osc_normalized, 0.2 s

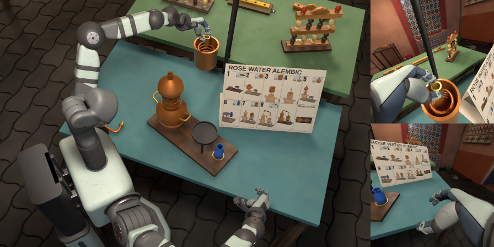R 494 -262 158, -1 64 -77, 100 1 0, 56, tips 13 5 105, 20 73 106, 5 74 105, -8 34 55. L 631 324 357, 33 -46 -82, -81 -58 1, 16, tips 12 -25 104, 20 -53 106, 5 -53 105, -8 -36 47. Base. Camera 47 -570 1427, 26 46 -85, 88 -47 1

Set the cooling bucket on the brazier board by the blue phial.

[0.000, 0.000, 0.000, 0.000, 0.000, 0.000, -0.39, 0.000, 0.000, 0.000, 0.000, 0.000, 0.000, 0.000, 0.000, 0.000, 0.000, 0.000, 0.000, -0.075, -0.109, 0.136, 0.000, -0.001, -0.213, 0.99, 0.000, 0.000, 0.000, 0.000, 0.000, 0.000, 0.000, 0.000, 0.000, 0.000, 0.000, 0.000, 0.000, 0.000, 0.000]
